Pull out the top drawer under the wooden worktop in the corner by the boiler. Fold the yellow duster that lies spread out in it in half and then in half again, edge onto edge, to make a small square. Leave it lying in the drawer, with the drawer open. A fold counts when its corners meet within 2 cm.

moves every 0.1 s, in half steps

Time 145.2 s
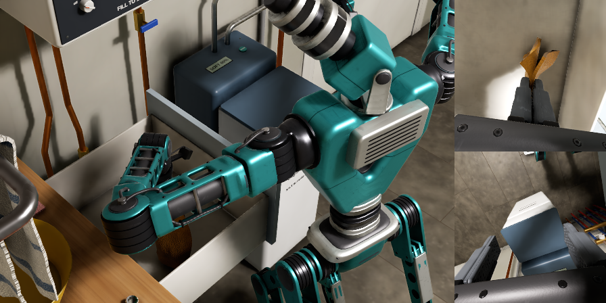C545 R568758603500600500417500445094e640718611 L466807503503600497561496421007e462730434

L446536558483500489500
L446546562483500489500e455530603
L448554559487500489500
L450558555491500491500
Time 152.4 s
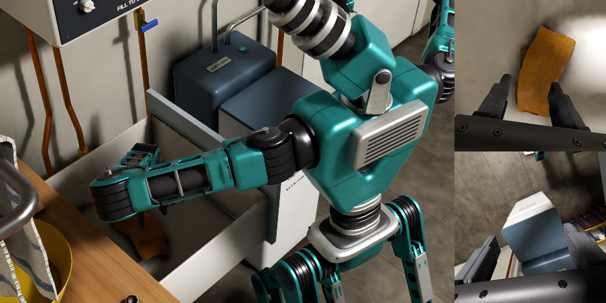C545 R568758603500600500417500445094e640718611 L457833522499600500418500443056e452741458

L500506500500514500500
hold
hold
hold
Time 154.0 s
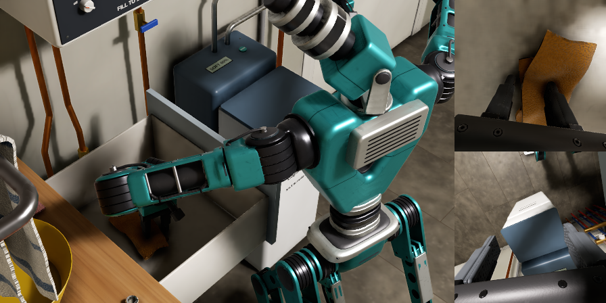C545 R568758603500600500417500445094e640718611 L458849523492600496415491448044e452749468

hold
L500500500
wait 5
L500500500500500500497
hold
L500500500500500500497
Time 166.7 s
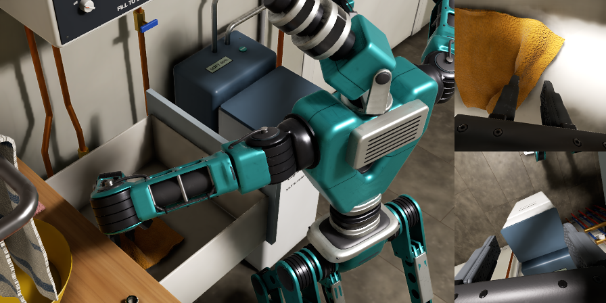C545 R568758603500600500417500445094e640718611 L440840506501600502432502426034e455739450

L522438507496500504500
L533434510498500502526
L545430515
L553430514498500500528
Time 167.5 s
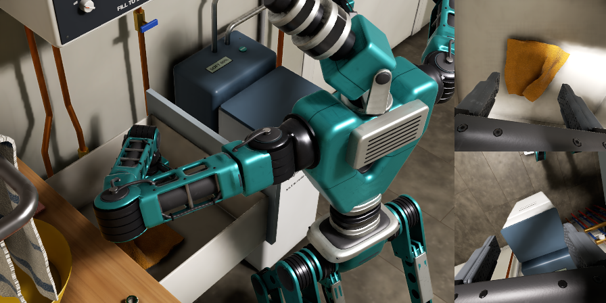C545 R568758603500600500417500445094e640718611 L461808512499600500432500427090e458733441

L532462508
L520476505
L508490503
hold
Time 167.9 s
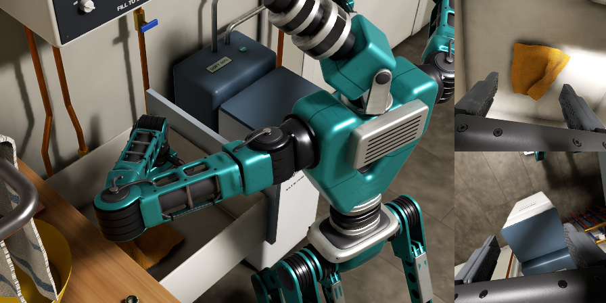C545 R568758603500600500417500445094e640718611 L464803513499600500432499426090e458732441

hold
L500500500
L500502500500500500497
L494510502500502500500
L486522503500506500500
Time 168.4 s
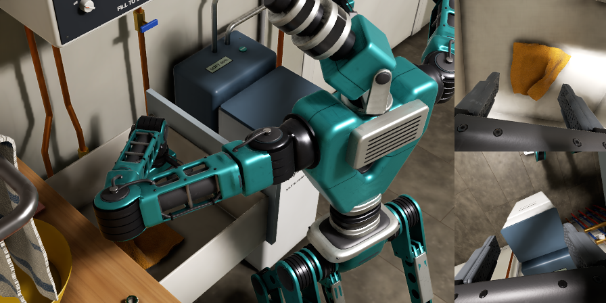C545 R568758603500600500417500445094e640718611 L463805513499600500431500427087e458732442

L471540508500510500493
L457558511500514500483
L449570513500516500500
L445576512500518500489
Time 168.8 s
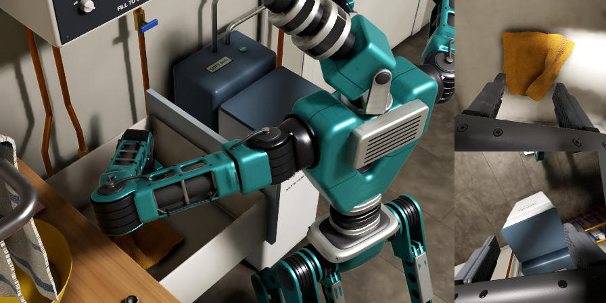C545 R568758603500600500417500445094e640718611 L453818516500600500424500435066e456735447

L443580512500518500500e485516541
L443578514500518500492
L445570514502518502500
L455564509500516500497
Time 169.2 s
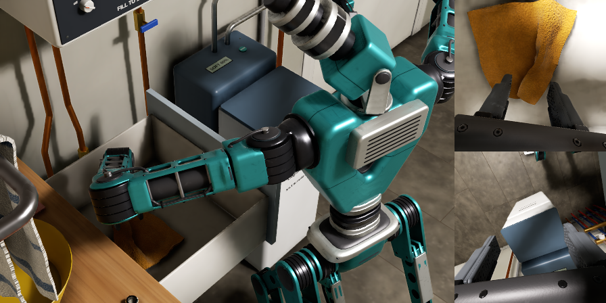C545 R568758603500600500417500445094e640718611 L442834518500600500416500445053e453740457

L468546506500510500500
L480528505502506502500
hold
L498502502
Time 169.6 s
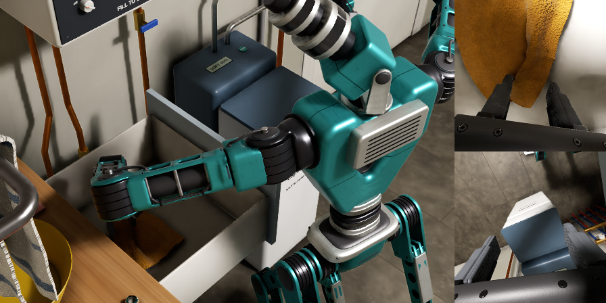C545 R568758603500600500417500445094e640718611 L437841519500600500413500450050e452743461

hold
L500500500
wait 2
L506504494498500500503
L515510489498500500505
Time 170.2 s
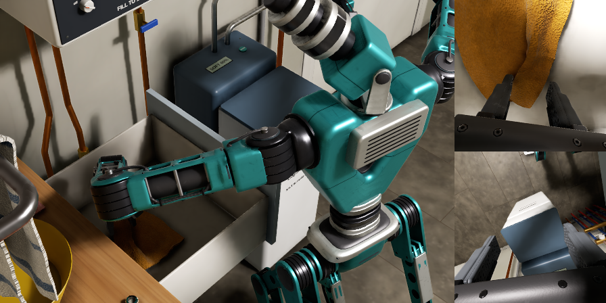C545 R568758603500600500417500445094e640718611 L438841519499600500413499450050e452743461

L519518483
L517524485
L511530491
L504532498
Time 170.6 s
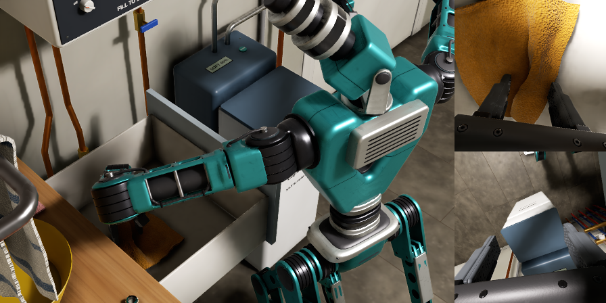C545 R568758603500600500417500445094e640718611 L441845516499600499413499450055e453745460

L500530500
L500522500
L500512500
hold
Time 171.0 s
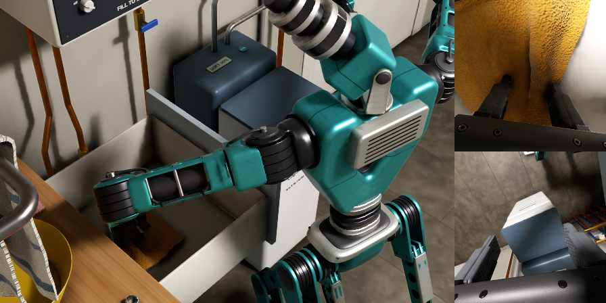C545 R568758603500600500417500445094e640718611 L441851516499600500413499450055e453747462

hold
hold
L500506498500500500500
hold
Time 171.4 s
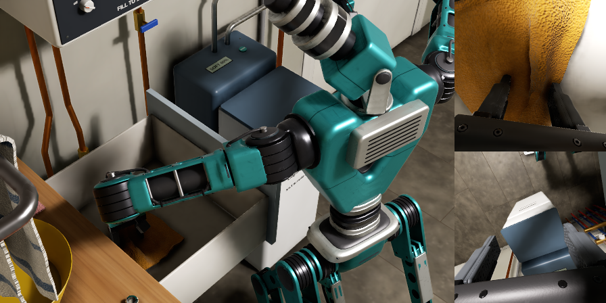C545 R568758603500600500417500445094e640718611 L441851516500600500413500450055e453747462

hold
L500506498500500500508
hold
hold
hold
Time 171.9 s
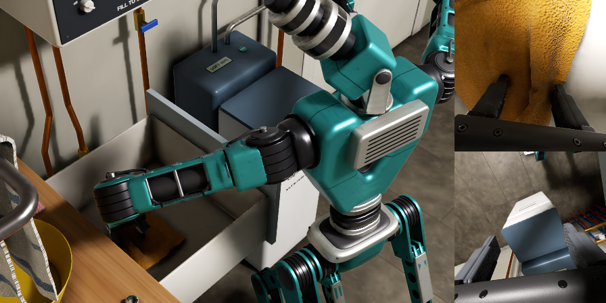C545 R568758603500600500417500445094e640718611 L441851516500600500413500450063e453747462

hold
hold
hold
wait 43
L500506500498500500507
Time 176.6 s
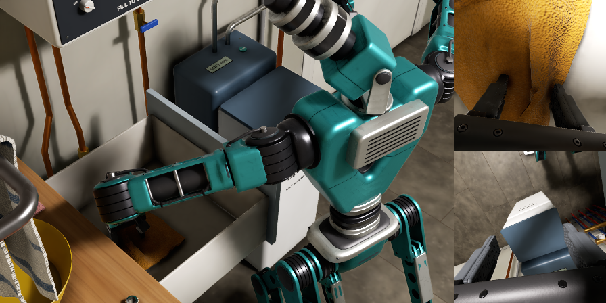C545 R568758603500600500417500445094e640718611 L441851516500600500413500450063e453747462

hold
L500504500500500500500
hold
L500506498500500500508
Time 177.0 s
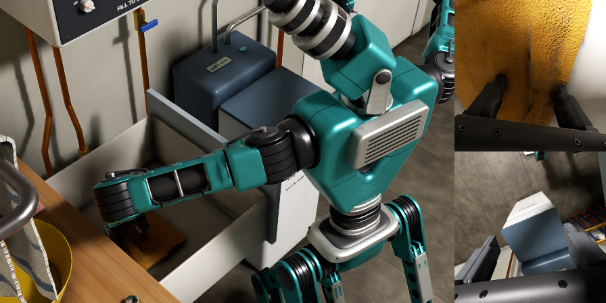C545 R568758603500600500417500445094e640718611 L441851516500600500413500450070e453747462

hold
L502506498500500500508
hold
L500504498498500500508
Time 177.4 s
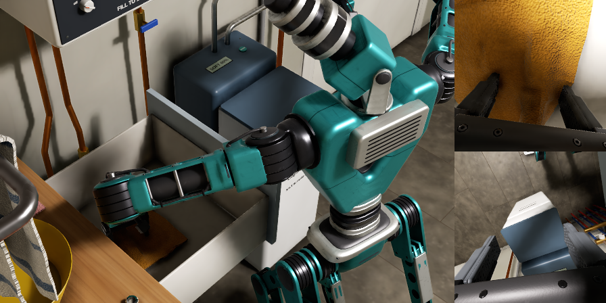C545 R568758603500600500417500445094e640718611 L441851516500600501413500450090e453747462

hold
hold
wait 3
L502496498
L502484498
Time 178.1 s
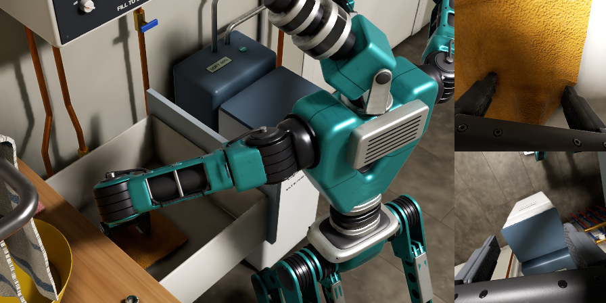C545 R568758603500600500417500445094e640718611 L441850516500600500413500451093e453747462

L500464500500498500500
L502446502
L508436501500494500500
L516432501500486500500
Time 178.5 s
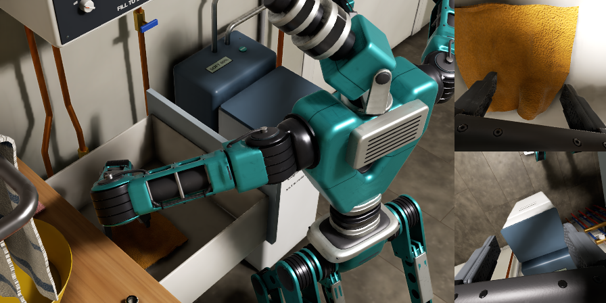C545 R568758603500600500417500445094e640718611 L442839516500600500414500448093e453742457

L526428504500478500500
L534428504500472500497
L534434504500472500500
L530442504500476500500
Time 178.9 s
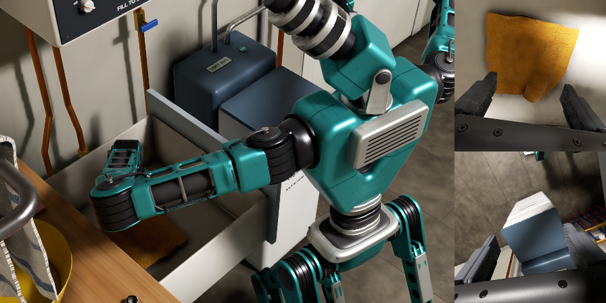C545 R568758603500600500417500445094e640718611 L449823517499600500426500433093e454737450

L522458502500484498500
L512476501500490498500
L504490500
hold
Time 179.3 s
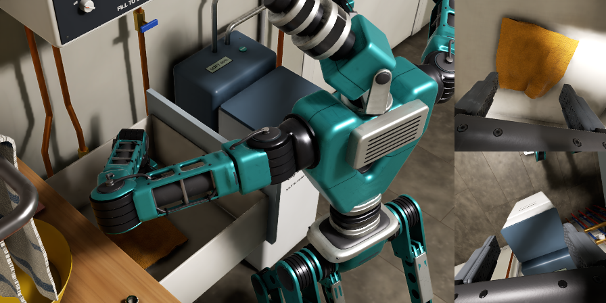C545 R568758603500600500417500445094e640718611 L452817517500600500432500426090e455736448

hold
hold
L496508504500502500497
L487516507500504500490
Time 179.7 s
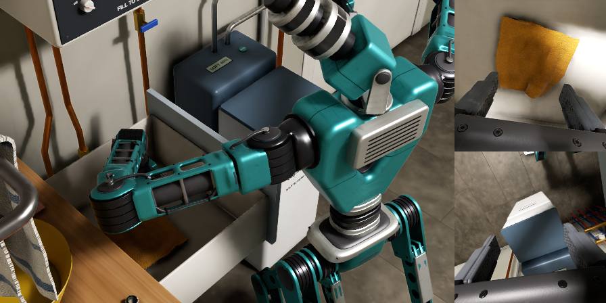C545 R568758603500600500417500445094e640718611 L451818518500600500431500427090e455736449

L475530510500508500500e490500523
L465544514500512500484e490508533
L454552521500514500500
L452560523500516500491
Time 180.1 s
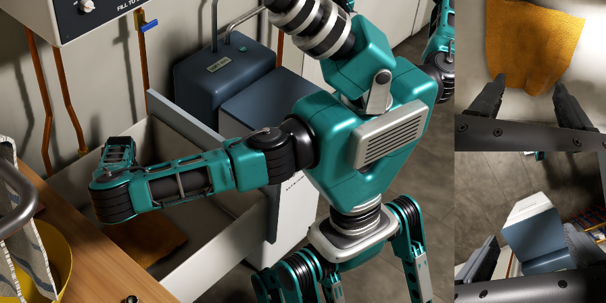C545 R568758603500600500417500445094e640718611 L442828521500600500425500434066e453738456

L454556521500516502500
L461548517500514502500
L471532512500508500500
L483518507500504500500
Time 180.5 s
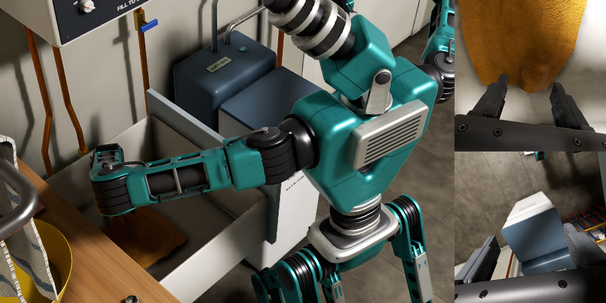C545 R568758603500600500417500445094e640718611 L435838525500600500420500441063e452743464

L492508503
L498502502500502500497
hold
hold
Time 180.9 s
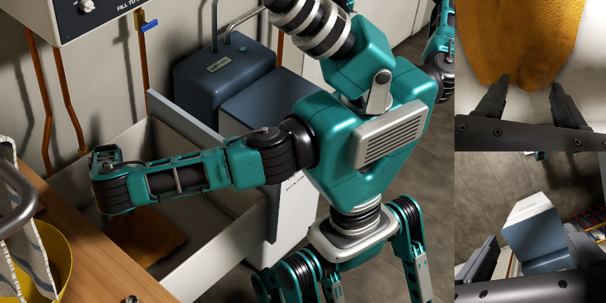C545 R568758603500600500417500445094e640718611 L434838525500600500419500442060e452744465

hold
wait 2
L498510500
L496520500
L494530500
